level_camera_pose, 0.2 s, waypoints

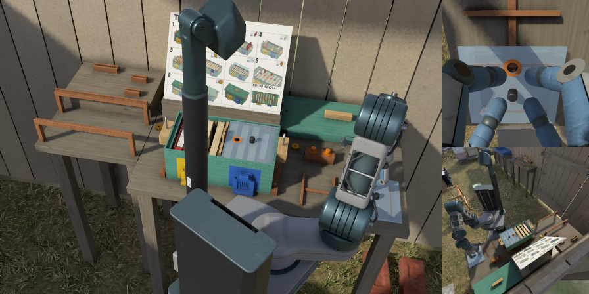R 472 1126 1008, -1 100 0, 83 1 56, 35, tips 0 -27 158, 28 0 158, 0 27 157, -28 0 158. Base. Camera 1223, 1 70 71, 100 -2 0
R618781502499600500583501556035t500500500i500500500m500500500r500500500 B500500500

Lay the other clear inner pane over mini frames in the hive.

R627787499500600500583500556035
